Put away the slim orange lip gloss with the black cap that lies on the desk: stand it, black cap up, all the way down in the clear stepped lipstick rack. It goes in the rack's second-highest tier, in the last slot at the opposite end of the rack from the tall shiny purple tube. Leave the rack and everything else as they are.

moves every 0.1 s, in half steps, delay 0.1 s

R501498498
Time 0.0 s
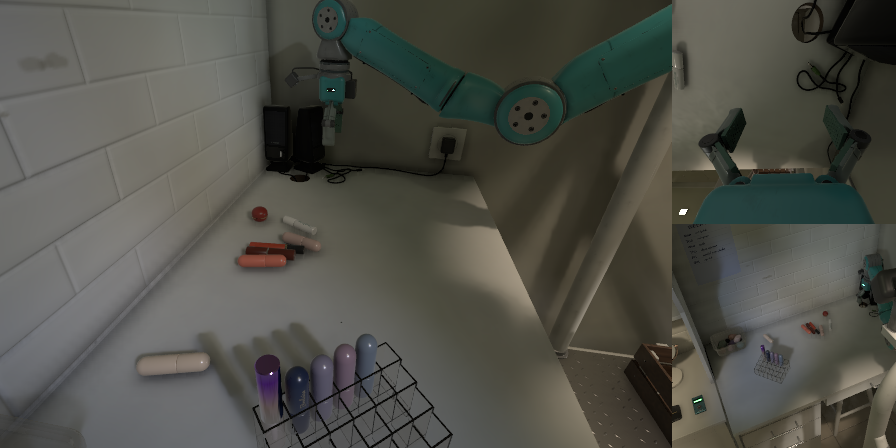C530 R499559449500600500516500599096

R496502489498500503500
R488508473497500508460
R478514453496500512460
R469522436492500517460
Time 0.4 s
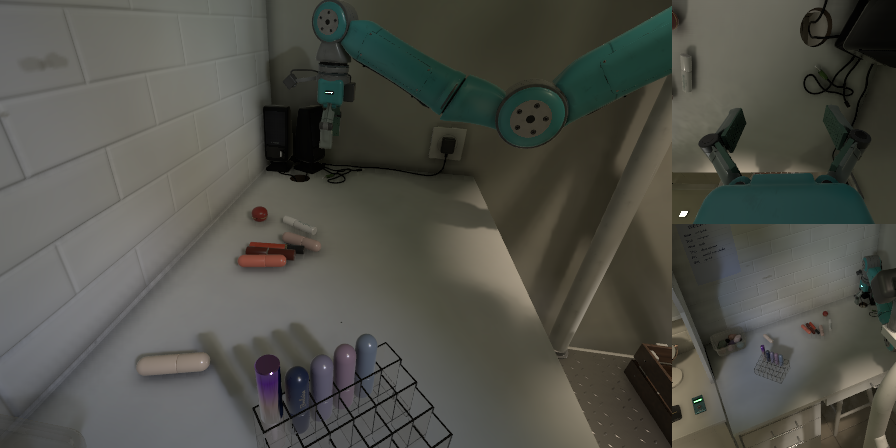C530 R496561444495600498516503599096

R466524420488500519500
R464522412487500520500
R465520405486500522460
R468520404486500522460
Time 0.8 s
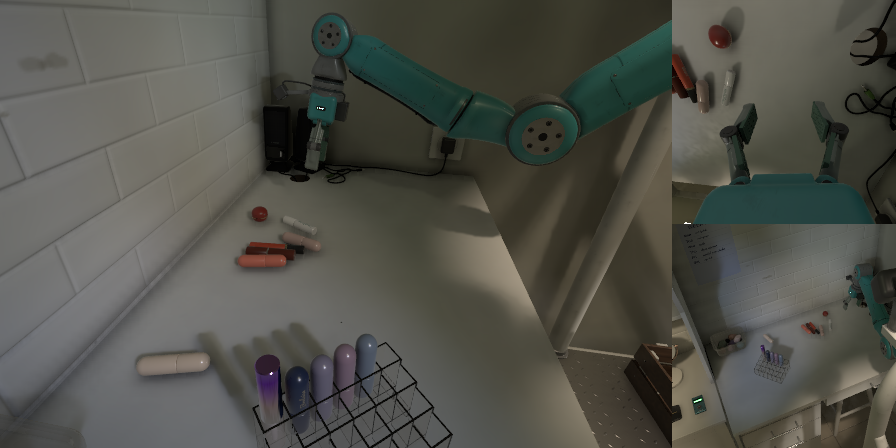C530 R489567425481598489515514598050

R469518403487500520460
R472518402487500520477
R472518402486498522500
R472520402484498521500
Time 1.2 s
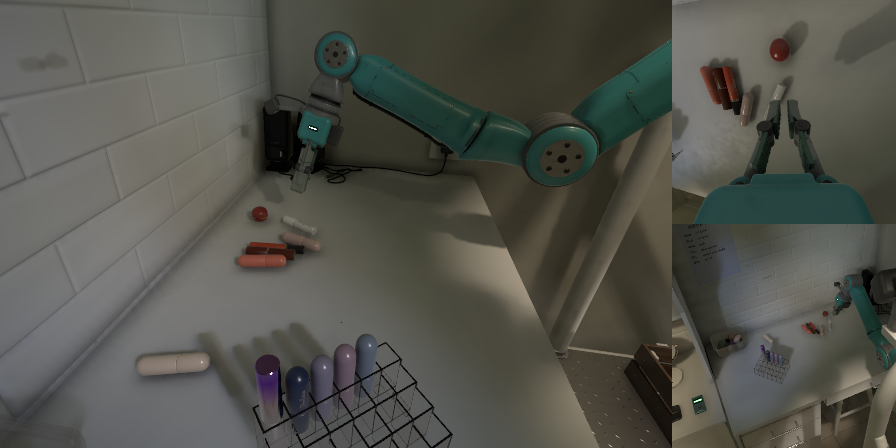C530 R482571404467592479512526596009

R476520410487500517500
R480516421489500517500
R485516438492500514500
R490514454493500509500
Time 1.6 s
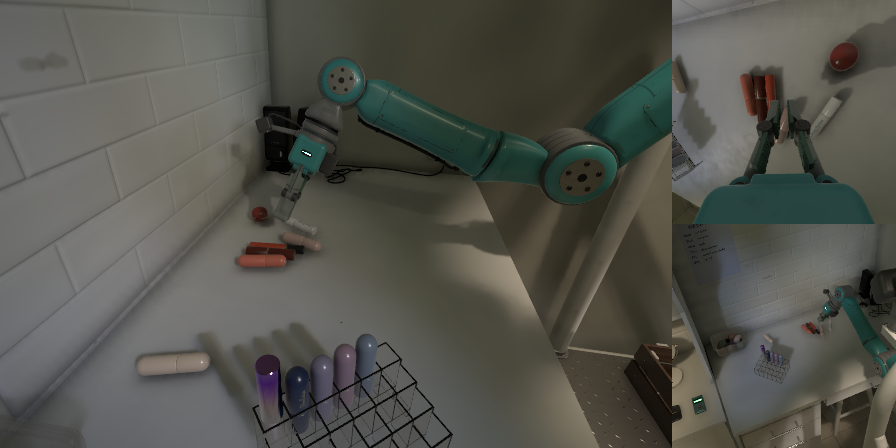C530 R478576386457586471508535593009

R495512471
R499508484498500503500
R501504493
R501502496
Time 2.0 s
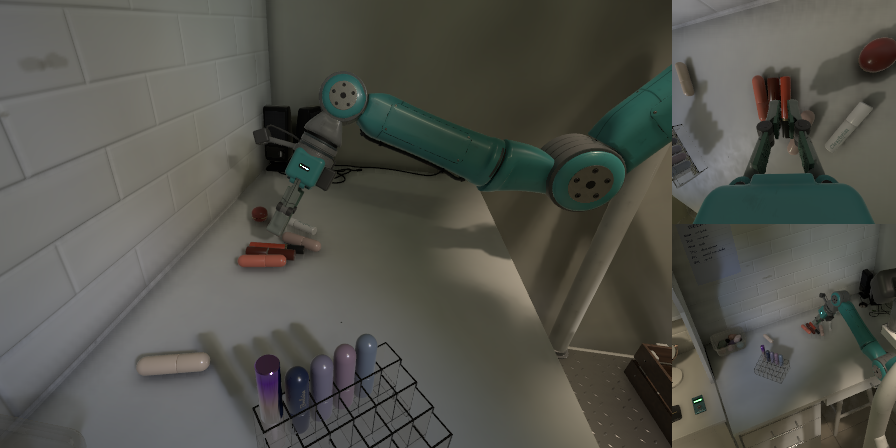C530 R477578382455584469507537592009

hold
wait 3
R502496501
R503494502
hold
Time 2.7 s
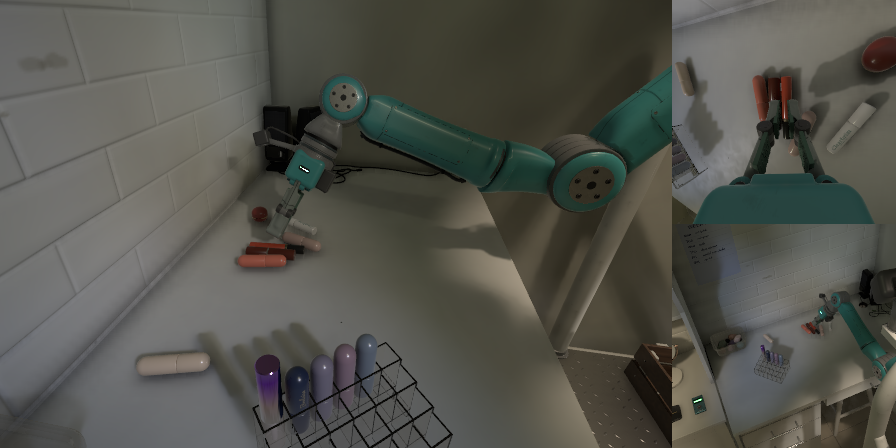C530 R477578382455584469507538592009

hold
hold
R502500501
R503504502
R505506504
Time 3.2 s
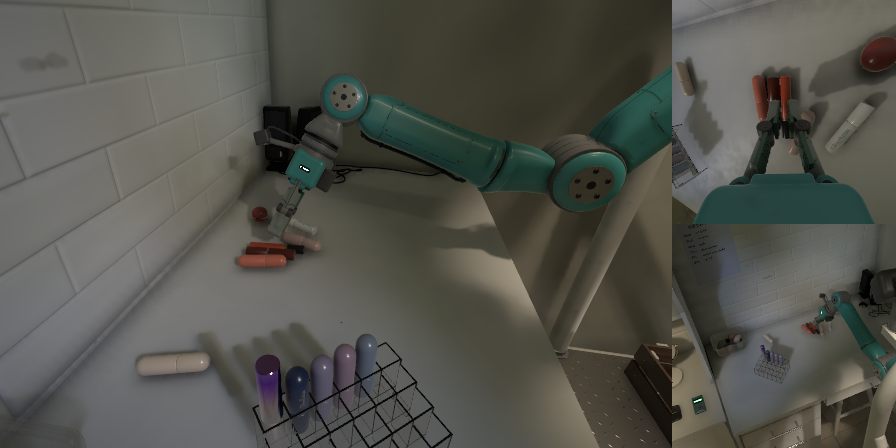C530 R477579382455584469507538592009

R503508500
R502508497
R501506496
R501506496
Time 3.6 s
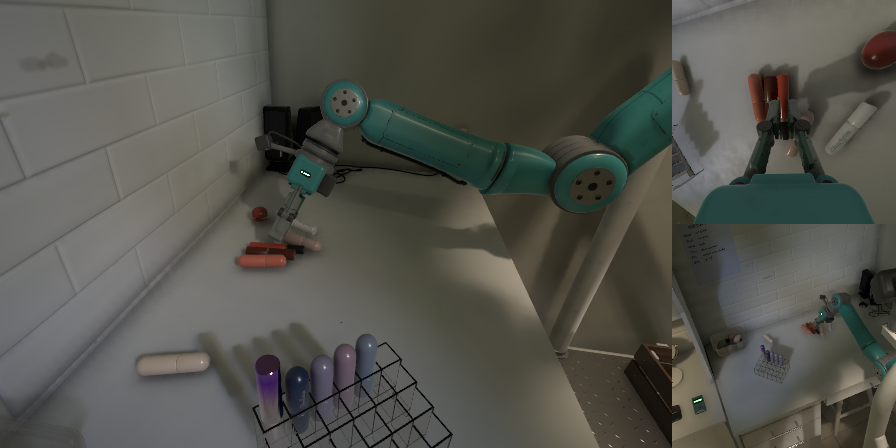C530 R477581382455584469507538592009

R501506496
R502506497
R501504498
R502506497
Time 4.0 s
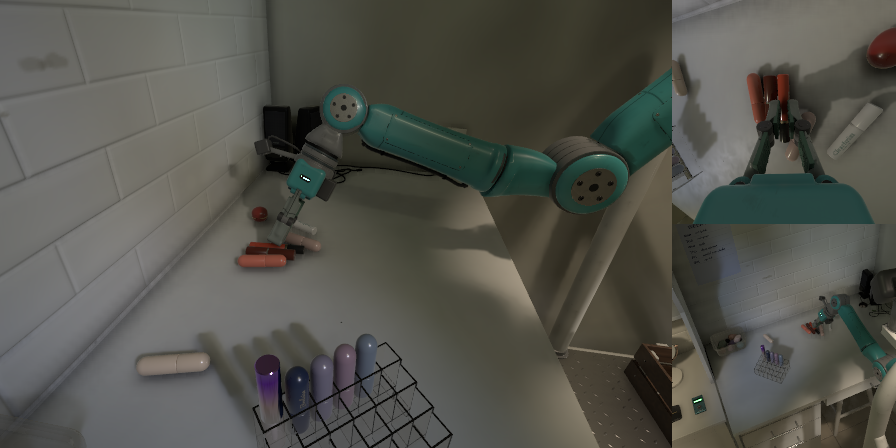C530 R477582381455584469507538592009

R502498501
hold
hold
R503498500
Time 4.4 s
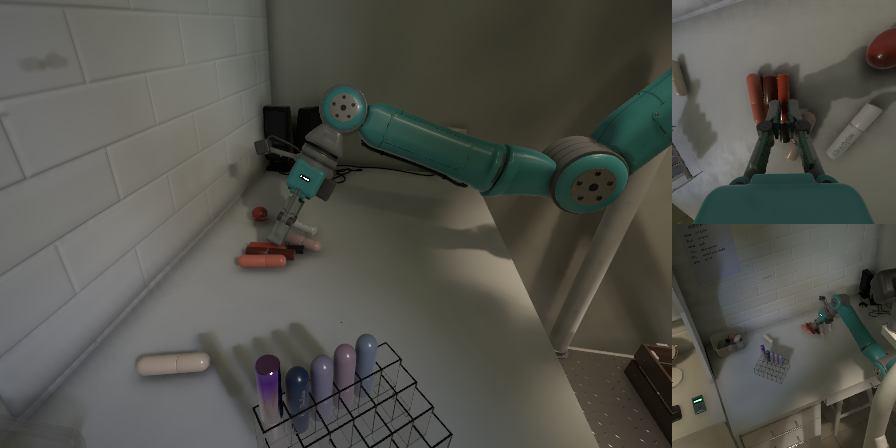C530 R477582381455584469507538592009

hold
hold
R497500500
R492502501
R482502504
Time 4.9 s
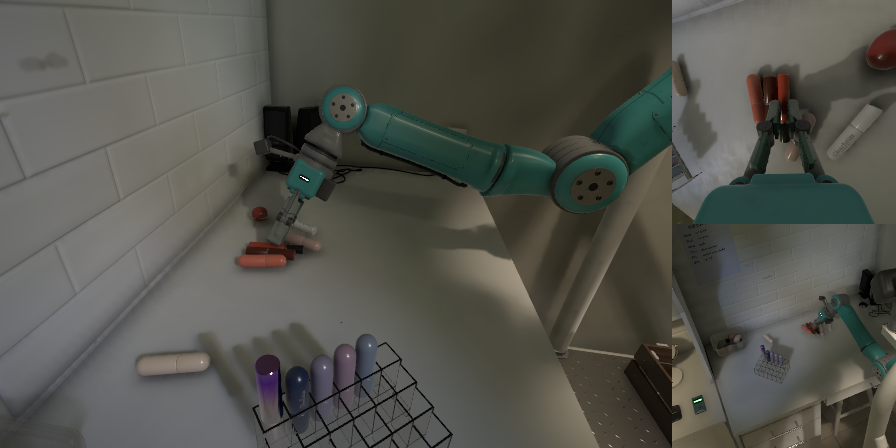C530 R476582381455584469507538592009

R474502508
R469502514
R471502518
R473502519
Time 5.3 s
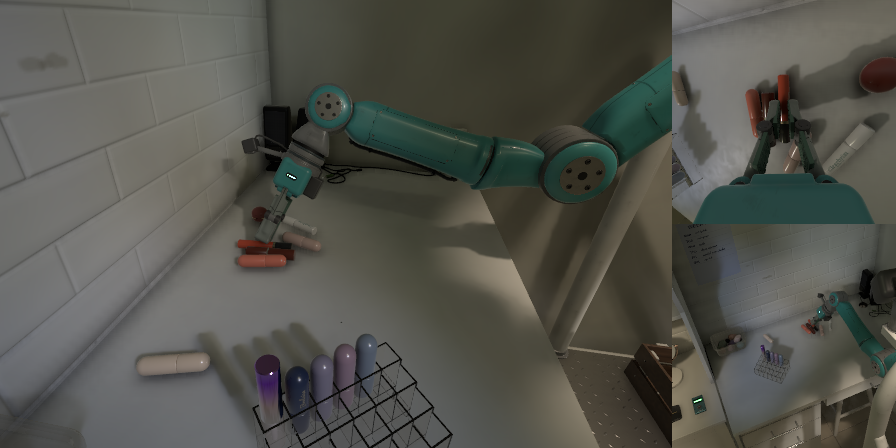C530 R470582384455584469507538592009

R477502520
R483502515
R491500511503500500511
R498492509511500499500
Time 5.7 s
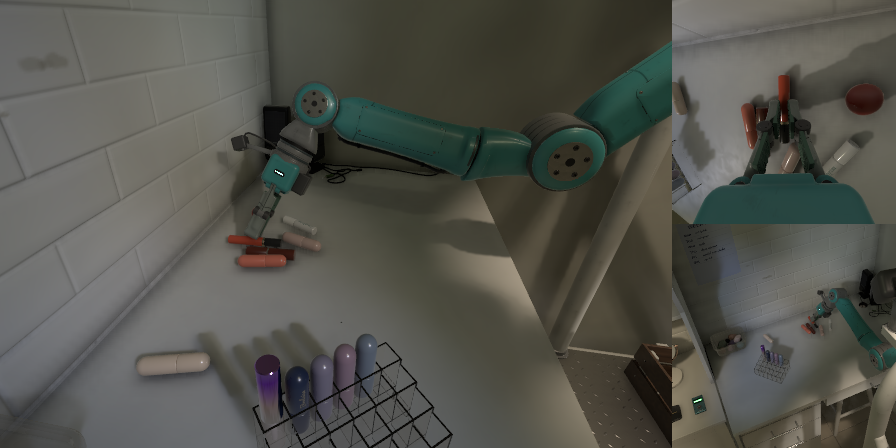C530 R466582387455584469507537592009

R508484506522500497500
R519482495531500499500
R531486483535500497500
R531492483538502497500
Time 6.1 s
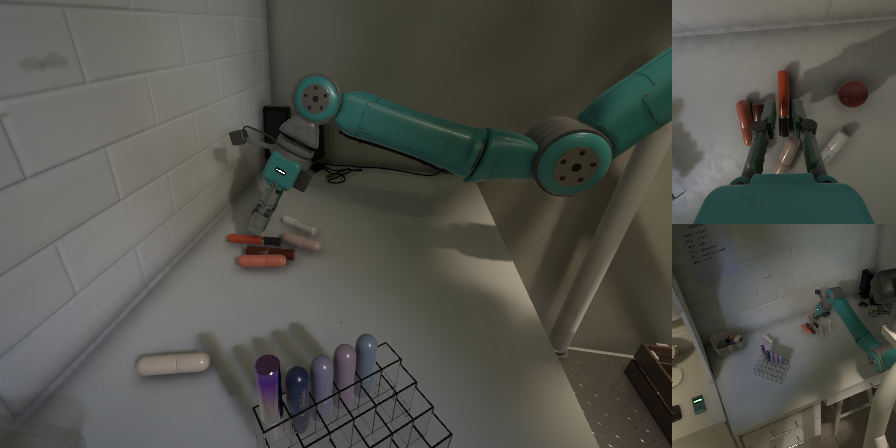C530 R469580386457589487507517598021

R523494487537502498500
R513496493522500497500
hold
R502496501
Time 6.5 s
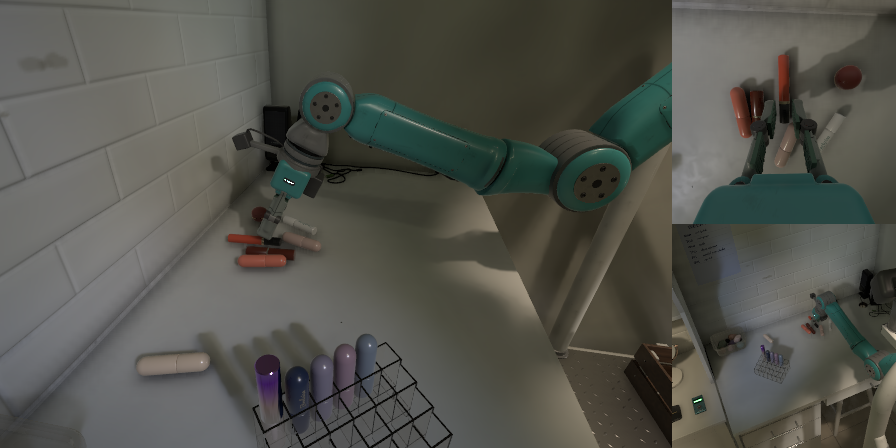C530 R472580385458591503508500600021

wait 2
R502498501
hold
R502500501
hold
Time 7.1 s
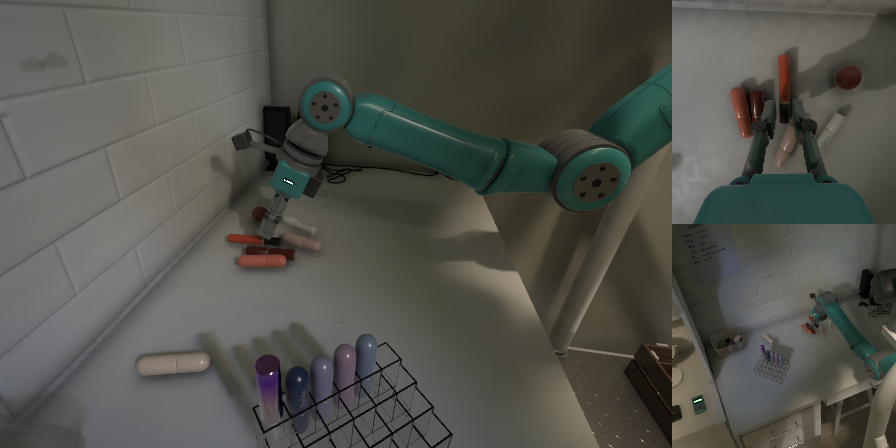C530 R472580384458591503508500600021

hold
R501496498502500501500
hold
R503500500
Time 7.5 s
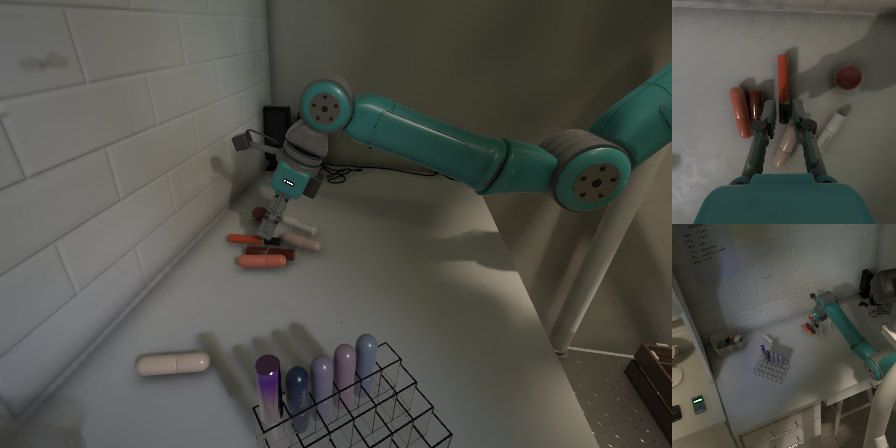C530 R472580384458591503508500600021

R506506502500502500500
R506510502
R504514501
R503512500
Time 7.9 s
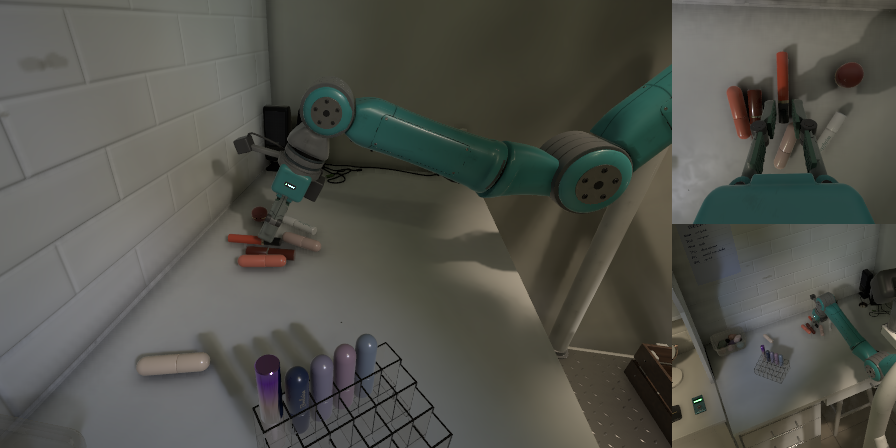C530 R473582385458591504509500600021

R503508500
R500504500
R500502500
R502500501499502502479
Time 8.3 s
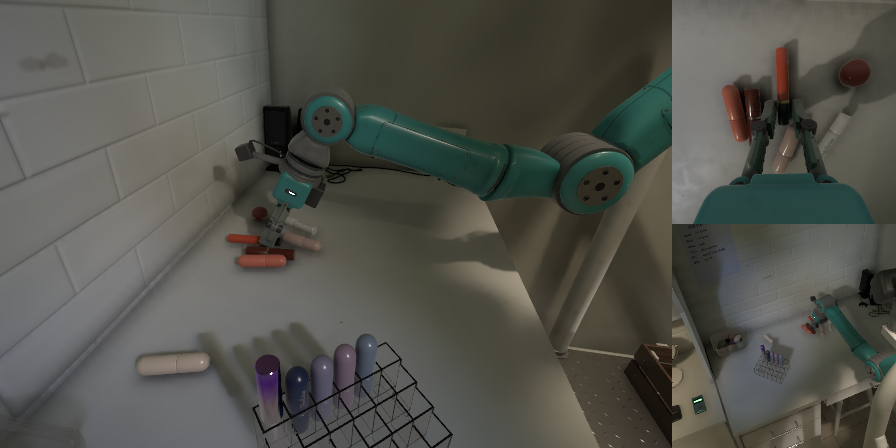C530 R473584385458591504509500600021

hold
R503498500502500501500
R501496498
hold
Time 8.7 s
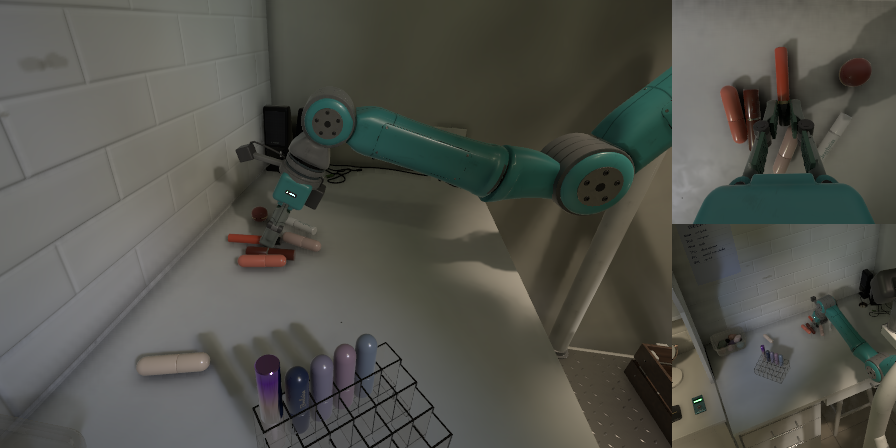C530 R473585385457590504509499600015

hold
R502488501
R502470501
R506454495507494498500
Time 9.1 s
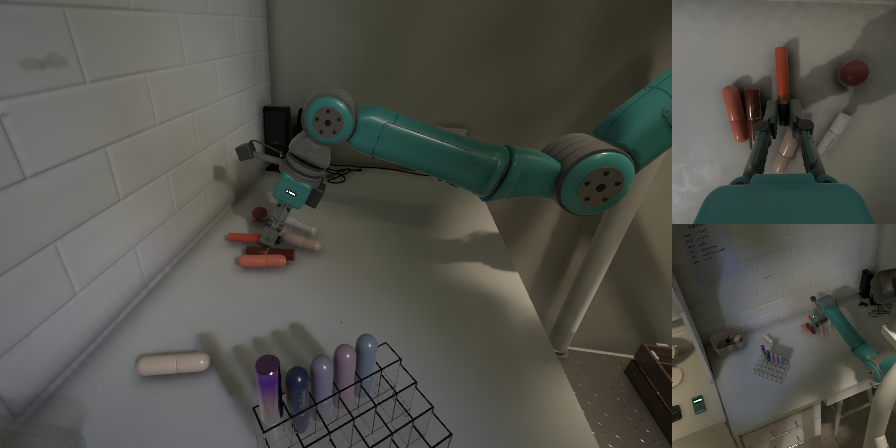C530 R473582385457590505509499600015

R516448482519482492500
R526452470530472488500
R532458462537466485500
R537464458541464483500
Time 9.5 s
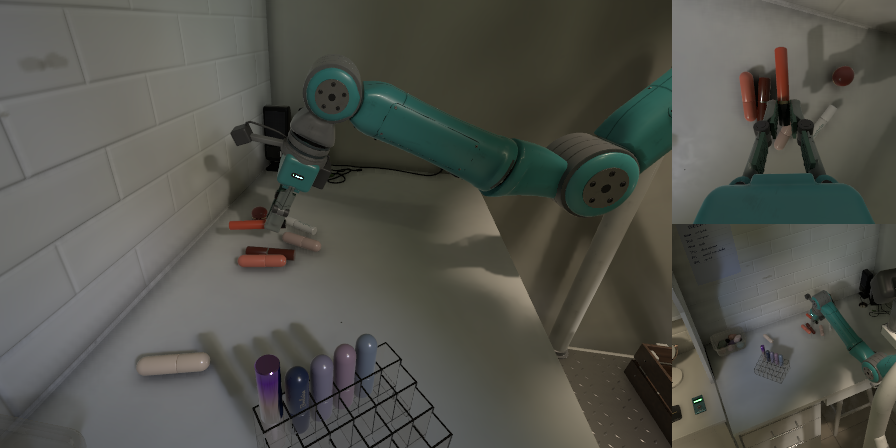C530 R478572379462591515490480597015

R539470452541464483500
R542474449539464482500
R543474447540462481500
R544474446540462481500
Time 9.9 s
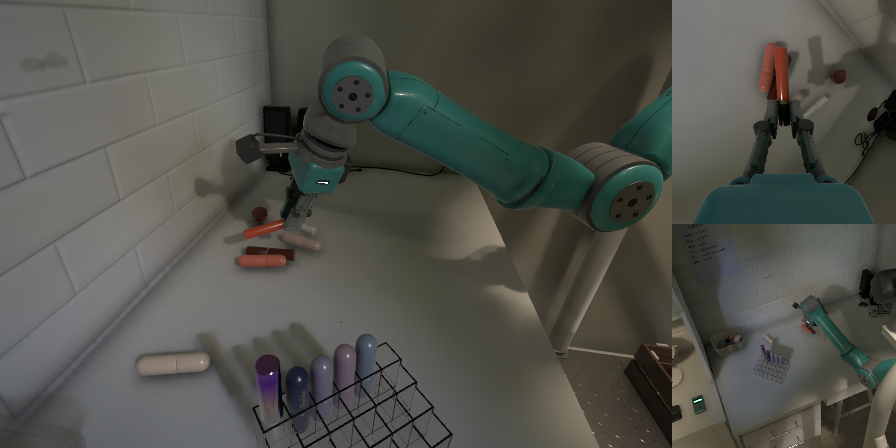C530 R487566369466588532460456580015

R546474444537462481500
R546474444537464481500
R548472444539464482500
R550470442539464479500
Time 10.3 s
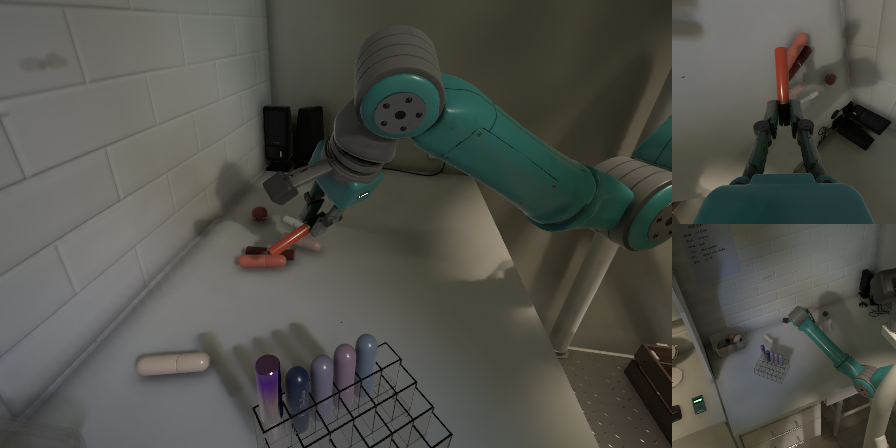C530 R497561357466581548435443550015

R550468442539464479500
R549468439539466479500
R550466438539466479500
R549466437540468478500
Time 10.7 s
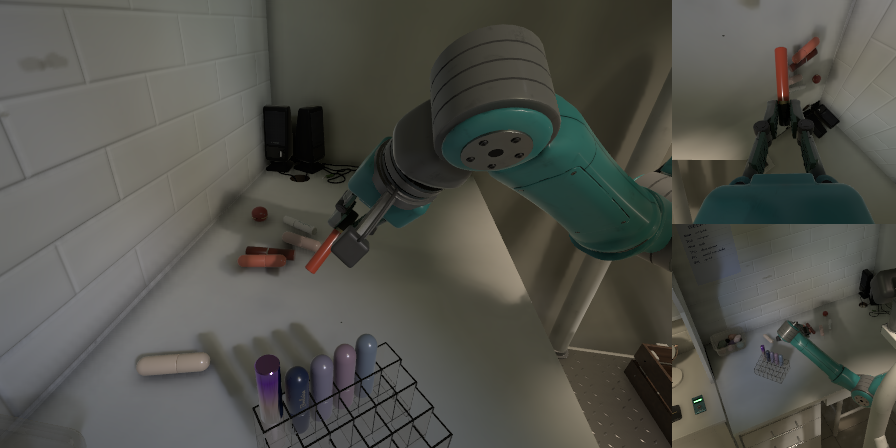C530 R508554343463570561417445513015

R546466434540468478500
R544468430538468477500
R539472429540468475500
R530480425540470475500
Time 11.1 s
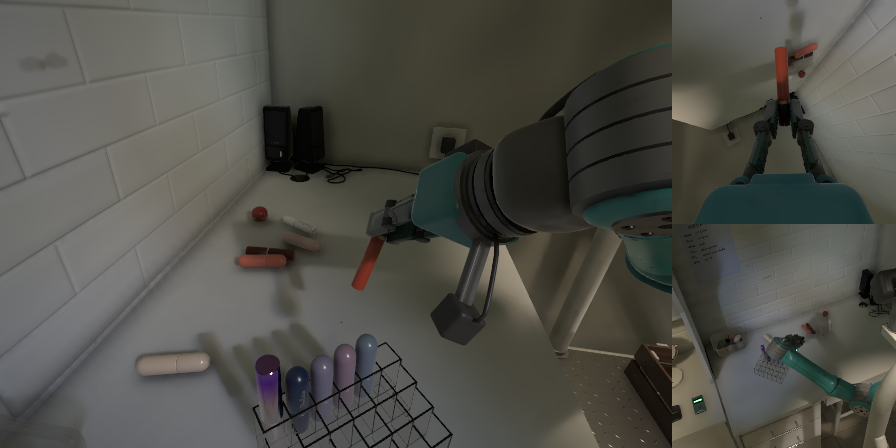C530 R517548328458557570410462477015

R522488419540470475500
R513498421535470474500
R502508428530472478500
R497516442523478483500
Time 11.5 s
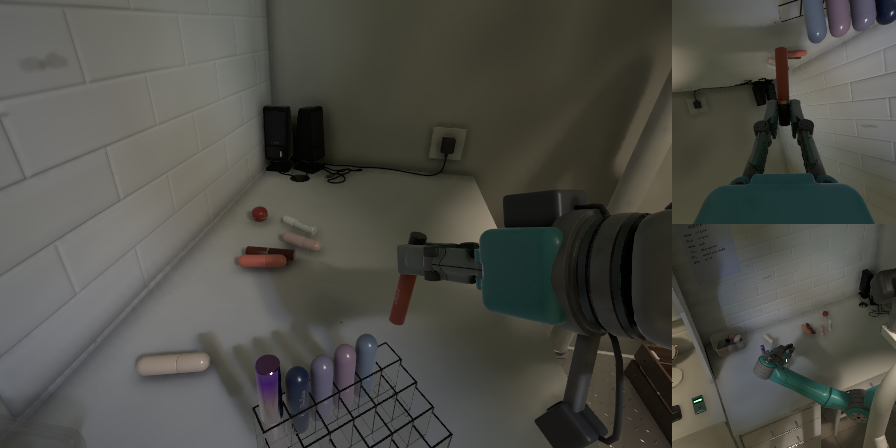C530 R520548311451545575414488451015

R495520454515484487500
R493518470509488492500
R496514482505492494500
R499508494502496497500
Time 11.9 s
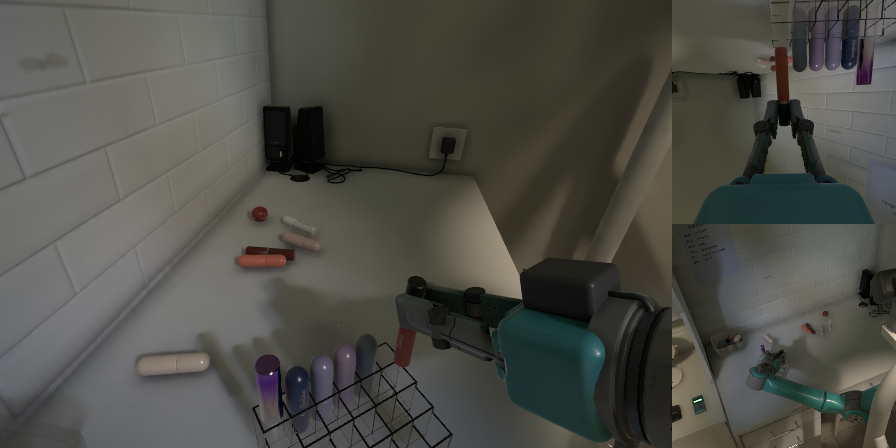C530 R519552304447542574418500442015

R500502500
R502500501
hold
hold
hold
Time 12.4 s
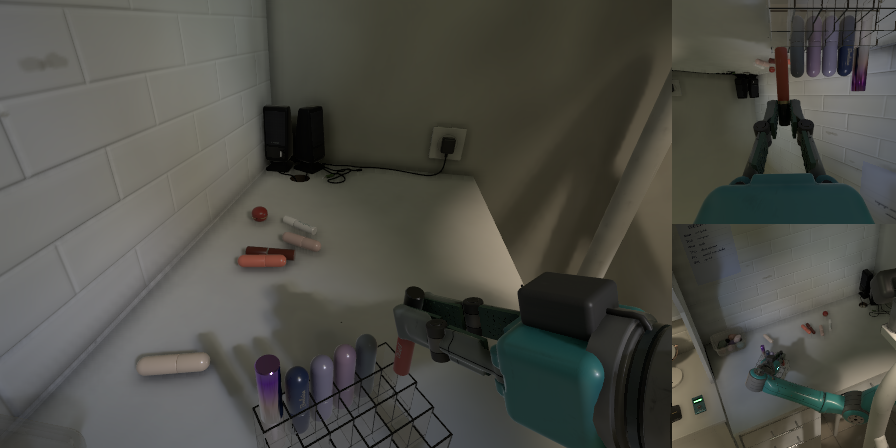C530 R519553303447542574419500442015

hold
hold
R503496502
hold
R502496501
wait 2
R502498504
R500504503497500500500
R500512503
R502520501
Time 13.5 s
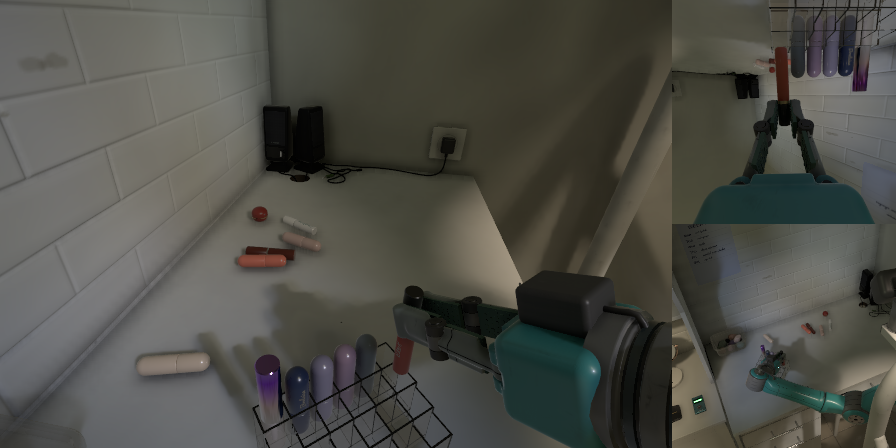C530 R518554304447543573419499442015

R502530501
R502534501
R503532502
R503530502
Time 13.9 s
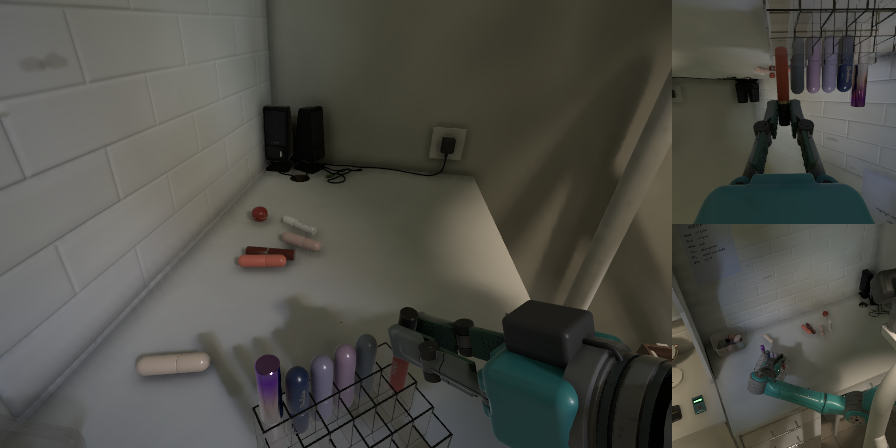C530 R518561304447542574419499442015

R502522501
R502516501
R502508501
R502504501
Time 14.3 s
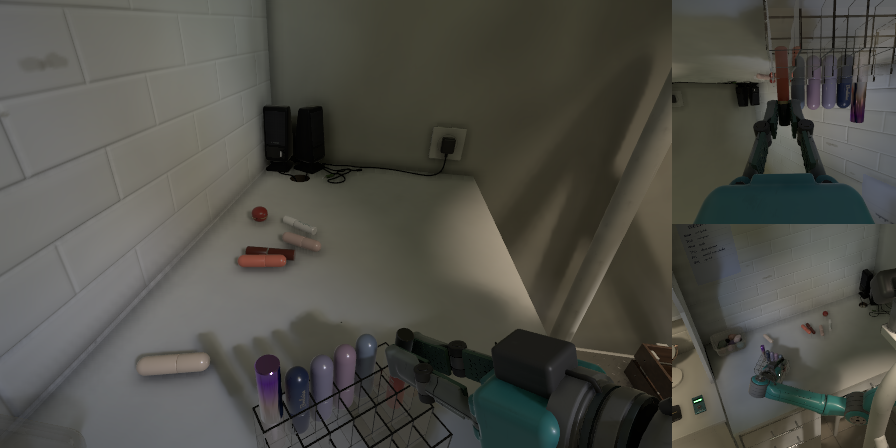C530 R518566304447542573419499442015

hold
hold
R502496501
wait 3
R502498501500500500510
R502498501500500500508
hold
hold
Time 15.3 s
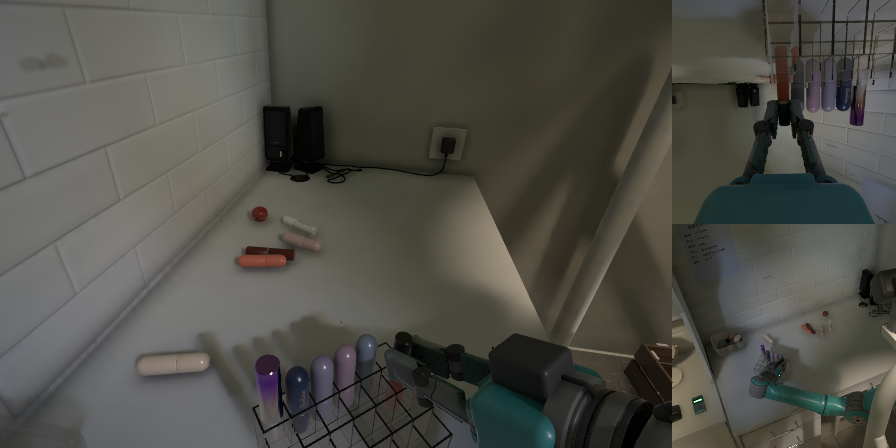C530 R518566304447543573419499442015

hold
hold
R506496499
R509492492
